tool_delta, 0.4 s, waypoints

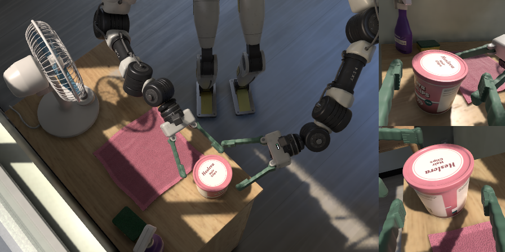R -6 1306 505, 51 46 -73, -82 0 -57, 124. L 84 1258 475, -95 19 -27, -27 0 96, 124. Camera 1379, -3 90 43, 100 3 0

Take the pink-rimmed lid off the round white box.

R498501562 L497499555
